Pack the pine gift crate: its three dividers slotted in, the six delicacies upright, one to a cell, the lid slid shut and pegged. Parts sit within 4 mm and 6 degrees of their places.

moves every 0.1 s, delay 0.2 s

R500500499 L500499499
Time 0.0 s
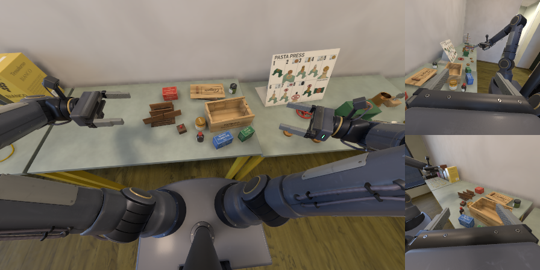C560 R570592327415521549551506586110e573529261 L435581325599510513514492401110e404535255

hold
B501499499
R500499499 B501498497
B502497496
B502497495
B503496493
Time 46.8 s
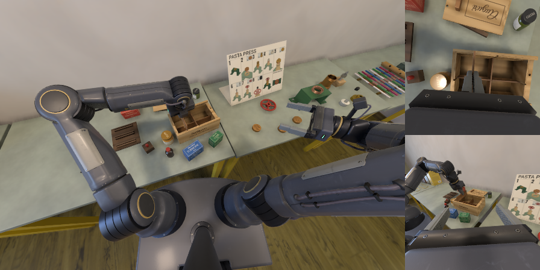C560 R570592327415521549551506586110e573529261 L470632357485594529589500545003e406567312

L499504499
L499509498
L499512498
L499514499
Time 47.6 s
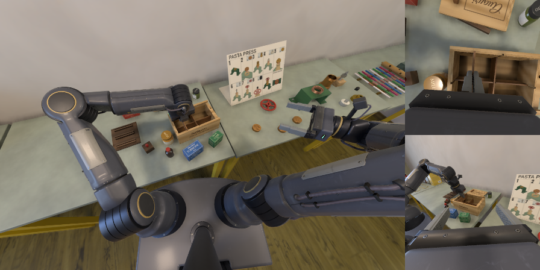C560 R570592327415521549551506586110e573529261 L469640357485594529589500545003e406570314

L499518499
L499515499
L499510499
L499507499
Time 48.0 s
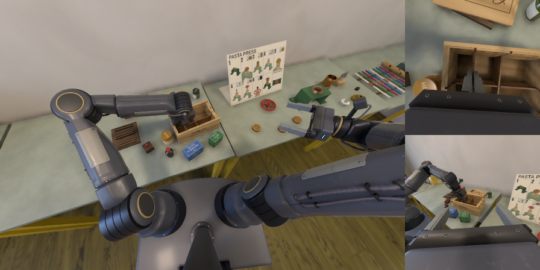C560 R570592327415521549551506586110e573529261 L470648357485594529589500545003e406574316

hold
hold
L500500499500500500515
hold
hold
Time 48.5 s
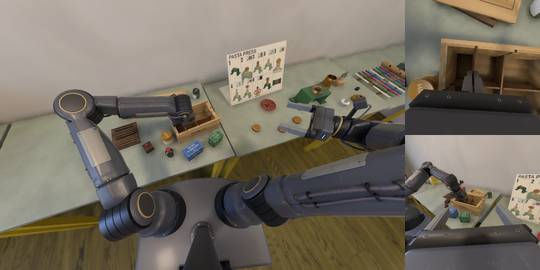C560 R570592327415521549551506586110e573529261 L469650357485594529589500545003e406575317

hold
hold
hold
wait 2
L499492499
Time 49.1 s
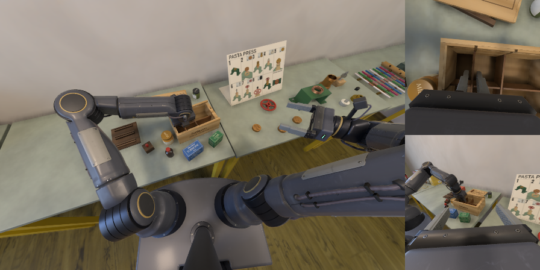C560 R570592327415521549551506586110e573529261 L470651357485594529589500545018e406575317

L499482499e498494496
L499468499e498488492
L499459498500502500500e497482488
L496462489501511500500e488481480
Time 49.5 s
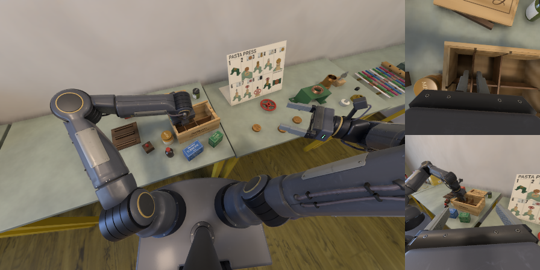C560 R570592327415521549551506586110e573529261 L470645357485594529589500545018e406574316

L493471479502522500522e476485473
L490484473503528499500e469493470
L490493470503530499500e465500469
L490499469502531499500e465506469
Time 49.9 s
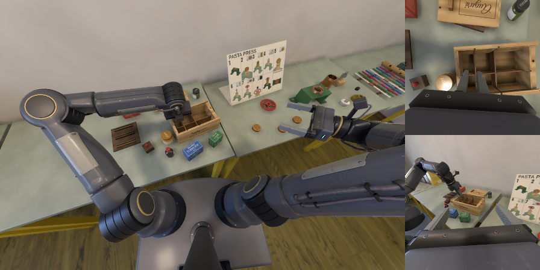C560 R570592327415521549551506586110e573529261 L468631351493594534597499524019e401566308

L490500470502531499500e465512468
L490501469503531499500e465518468
L491502468503531499500e466524468
L491503468503531499500e469531470
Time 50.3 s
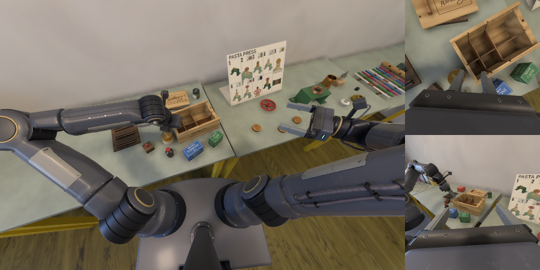C560 R570592327415521549551506586110e573529261 L464630338511592537597498478040e386568294

L490505468503532500500e470537471
L490508469503530500500e474540473
L492511472502527500500
L494513479501520500500
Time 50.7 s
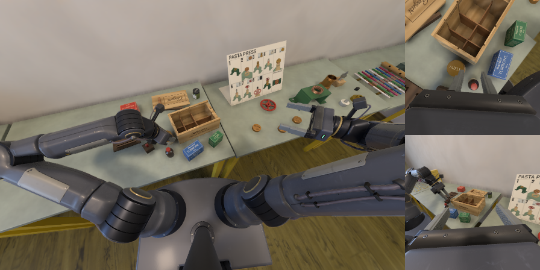C560 R570592327415521549551506586110e573529261 L459633323530590531574499432040e369586278

L497513488501511500500
L499508494500505500500
hold
hold
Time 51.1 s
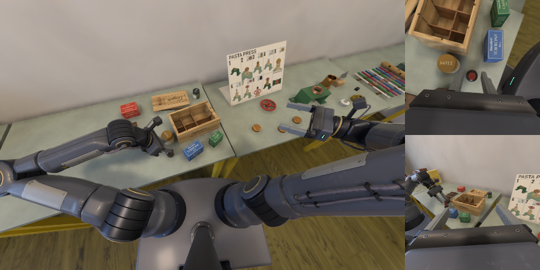C560 R570592327415521549551506586110e573529261 L458638317536590526559500419040e365594273

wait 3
L501500500
hold
hold
L500500499
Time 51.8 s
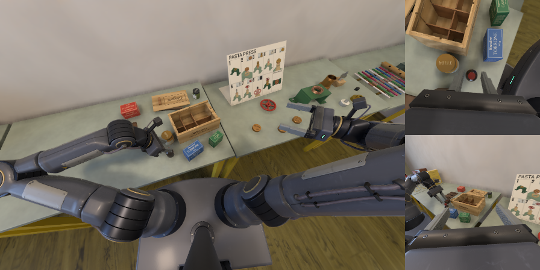C560 R570592327415521549551506586110e573529261 L458638317536590526558500419040e365595273

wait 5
L499505499
L499510499
L499513499
L500513500
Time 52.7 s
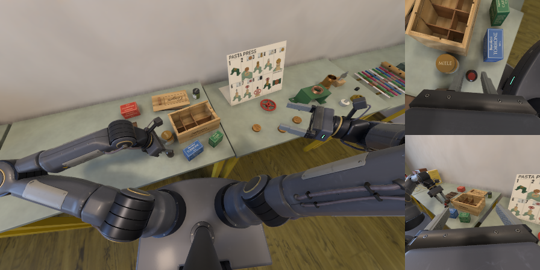C560 R570592327415521549551506586110e573529261 L458639317536590526558500419040e365595273

L500509499e500509502
L500505499e499507501
hold
hold
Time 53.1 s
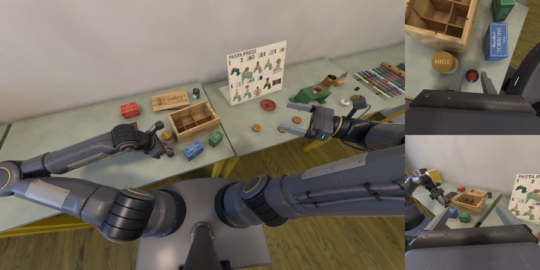C560 R570592327415521549551506586110e573529261 L458644317536590526558500419040e365598273

hold
L500499499500500500475
hold
hold
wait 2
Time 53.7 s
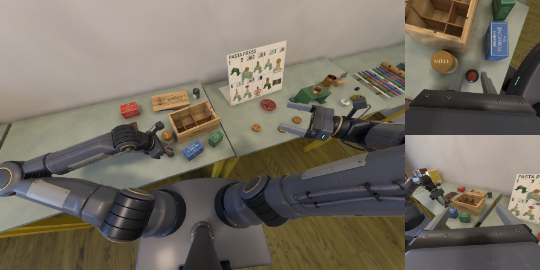C560 R570592327415521549551506586110e573529261 L457644317536590526558500419040e365599273

hold
hold
L500500499500500500493
L500500499500500500504
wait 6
L500492499
L501483500
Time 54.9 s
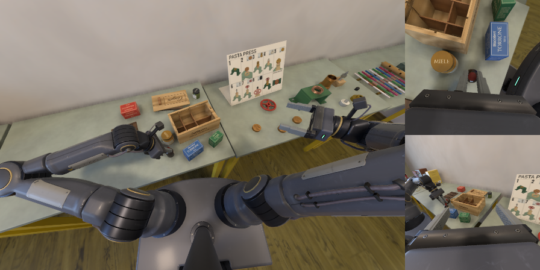C560 R570592327415521549551506586110e573529261 L457644317536590526558500419020e365599273

L502469502
L503457505500501500500e506480507
L507453512500502500500
L512456520500504500500
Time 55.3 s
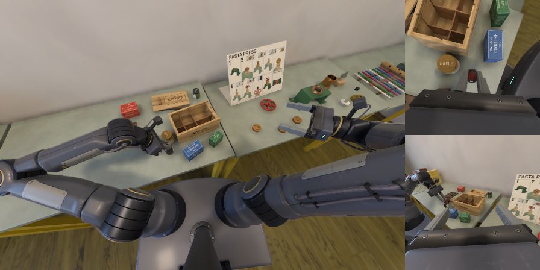C560 R570592327415521549551506586110e573529261 L458634318536590526558500419020e366594273

L517466531500506500500
L521477539500507499500
L522491541501507499500e522500541
L521501539501507500500
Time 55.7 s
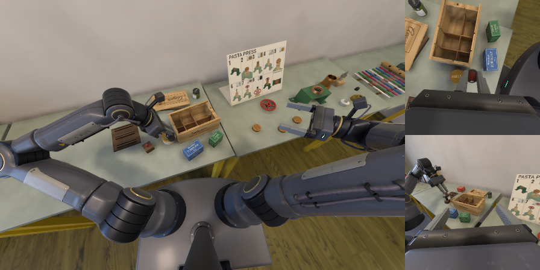C560 R570592327415521549551506586110e573529261 L464618329537590522552499415020e372584283

L515509526501505500500
L507512512
L501508503
hold
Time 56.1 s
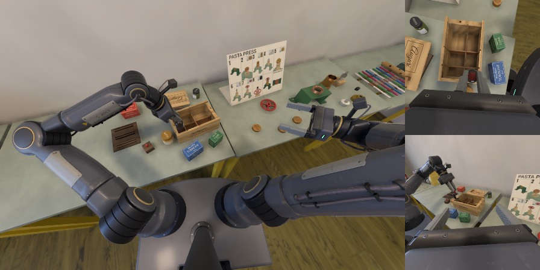C560 R570592327415521549551506586110e573529261 L471620343540590520545500411020e380586298

hold
L500500499
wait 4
L500503499
L500506499
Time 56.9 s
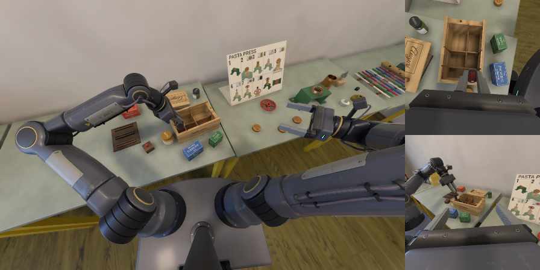C560 R570592327415521549551506586110e573529261 L471620344540590520545500411020e380586299

L500509499
L500511499
L499515499
L499517499
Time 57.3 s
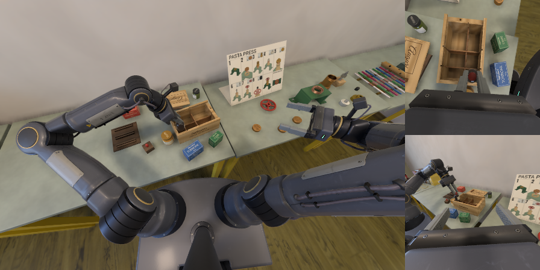C560 R570592327415521549551506586110e573529261 L471623344540590520545500411020e380587299

L500519498e498513502
L500519499
L500519499
L500518499
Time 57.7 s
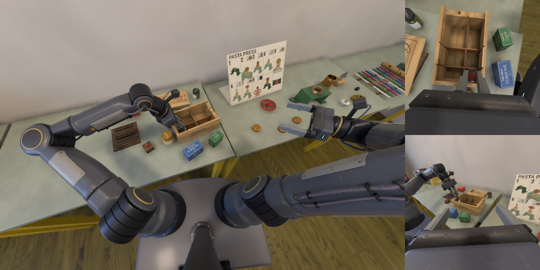C560 R570592327415521549551506586110e573529261 L471631344540590520545500411020e379591299

L500517499
L499515499
L499510499
L500505499
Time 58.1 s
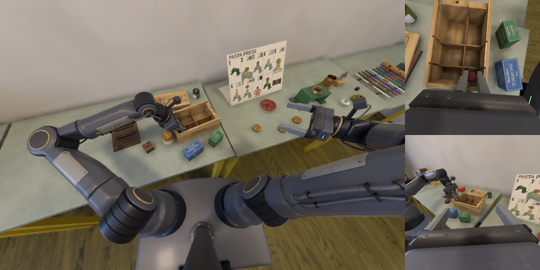C560 R570592327415521549551506586110e573529261 L471639344540590520545500411020e378595299

L500501499
L500500499
hold
hold
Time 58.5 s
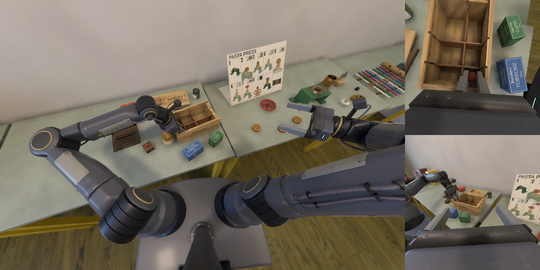C560 R570592327415521549551506586110e573529261 L471642344540590520545500411020e378597299

L500500499500500500510
L500500499500500500504
hold
hold
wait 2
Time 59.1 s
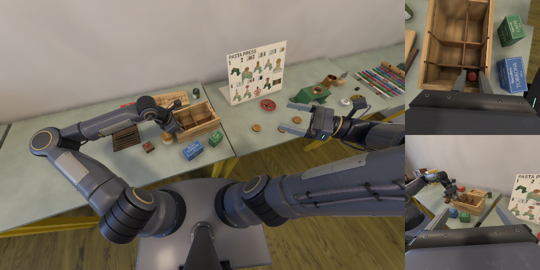C560 R570592327415521549551506586110e573529261 L471643344540590520545500411024e378597299

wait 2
L500492499
L499483499e500494499
L493472497500494500500e498486493
L486469494500487500540
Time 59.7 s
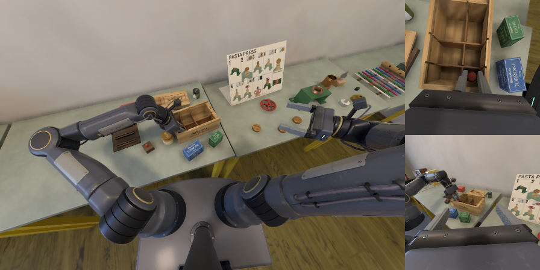C560 R570592327415521549551506586110e573529261 L471640344540590520545500411024e378596299

L476479491500478500540
L469495489500472500540
L467508488500471500540e488486466
L469514489500473500540
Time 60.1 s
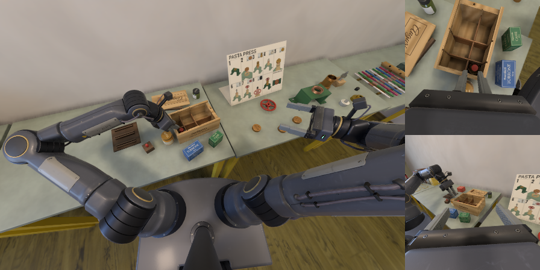C560 R570592327415521549551506586110e573529261 L462631340532590531569500428024e373586288

L480516493500482500535
L491515496500491500500
L497510498
hold
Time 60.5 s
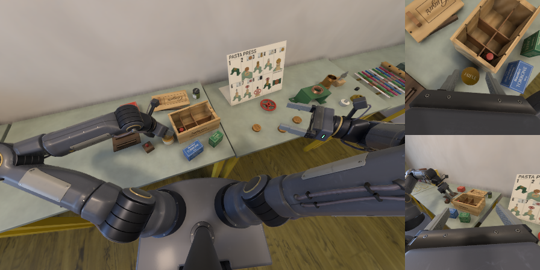C560 R570592327415521549551506586110e573529261 L453637337523590538586500450064e371583280

hold
hold
hold
L500499499
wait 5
L499506499500499500500
L498512499
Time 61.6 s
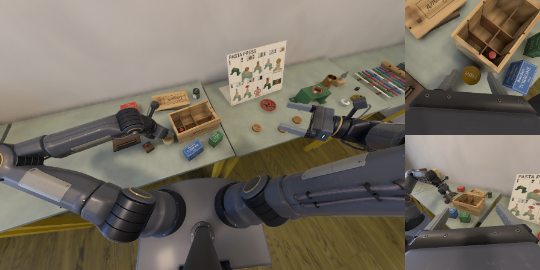C560 R570592327415521549551506586110e573529261 L452638337522590538587500451071e370584279

L498515499
L499514499e499510504
L500510499
L500506499
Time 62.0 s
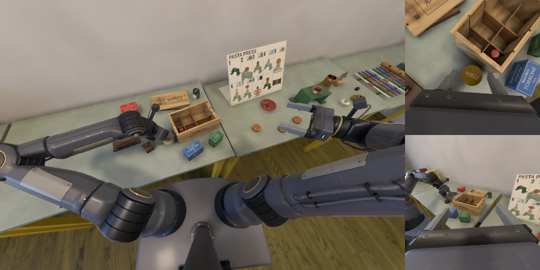C560 R570592327415521549551506586110e573529261 L452644337522590539587500452071e370586280

hold
hold
L500499499500500500477
hold
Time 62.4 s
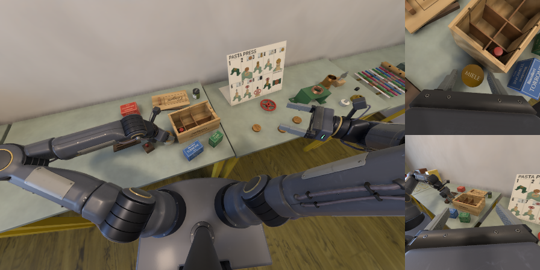C560 R570592327415521549551506586110e573529261 L452646337522590538587500451071e369588280

hold
hold
hold
hold
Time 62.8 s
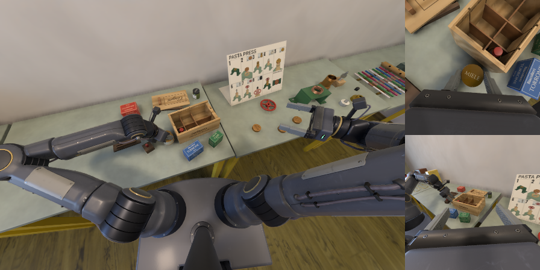C560 R570592327415521549551506586110e573529261 L452646337522590538587500451053e369588280

L500499499500500500494
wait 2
L500491499
L500481499
L501466500e504483495
L502454501500499501500e506479497
L504448504500497500500e510476500
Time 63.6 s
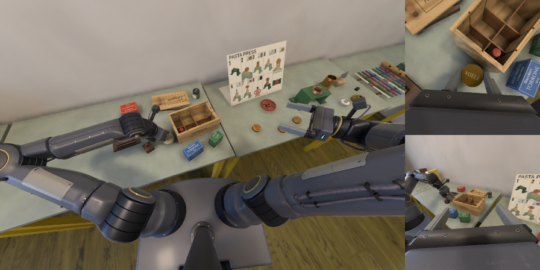C560 R570592327415521549551506586110e573529261 L452641337522590538587500451052e370583278

L507446507500495500500e512472502
L510444510500493500500e518468507
L513446514501491500500e523467510
L517452519501487500500e529466515
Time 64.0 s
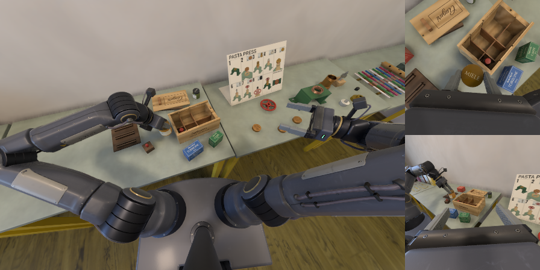C560 R570592327415521549551506586110e573529261 L453621339520590539589500455052e374575279

L521457523501484500500
L525464526500482500500
L525475527500482500500
L524491528501482500500
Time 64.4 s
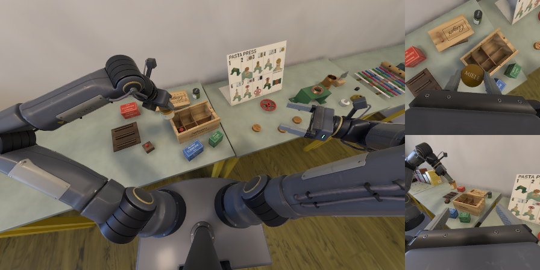C560 R570592327415521549551506586110e573529261 L460600347512590542596500472052e386560285

L524507527501482500500e534498533
L520528521501485500500e525508532
L514544514501489500500
L508551508501494500500
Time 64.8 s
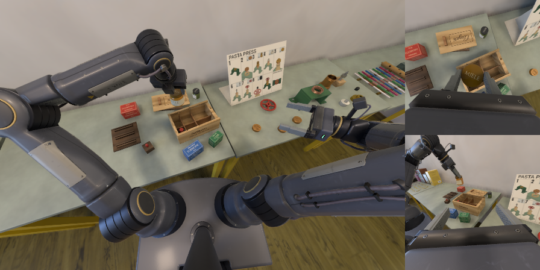C560 R570592327415521549551506586110e573529261 L472597361499590543600500503052e405554301

L504548503500498500500
L501538500500499499500
L500524499e497512508
L499511498500500500500
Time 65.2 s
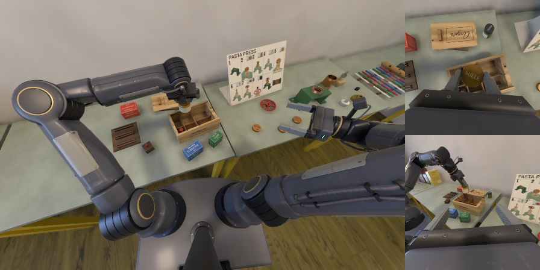C560 R570592327415521549551506586110e573529261 L475616365495590544599501511052e407559307

hold
hold
hold
hold
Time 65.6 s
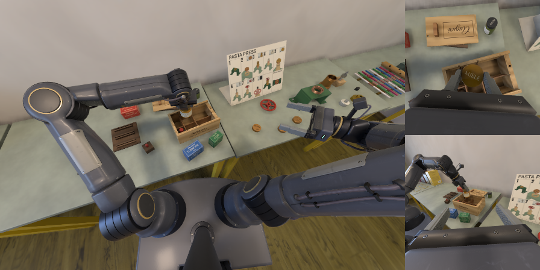C560 R570592327415521549551506586110e573529261 L475622365495590543599500512052e407562309

hold
L499498499
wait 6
L499502499
L499506499
L499509499
L499511498
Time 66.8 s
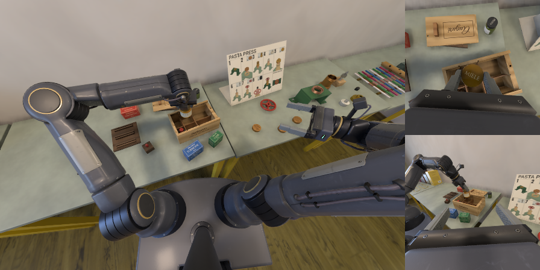C560 R570592327415521549551506586110e573529261 L475623365495590543599500512052e407562309

L499515498
L499518499
L500518499
L500517499
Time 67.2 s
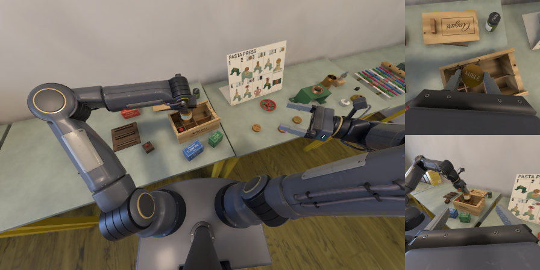C560 R570592327415521549551506586110e573529261 L475630365495590543599500512052e406564310

L500518498
L500518499e499511507
L499517499
L499514499
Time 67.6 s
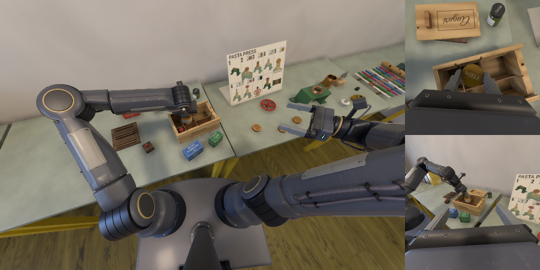C560 R570592327415521549551506586110e573529261 L475639365495590543599500512052e407568314

L500509498
L500505498
hold
hold
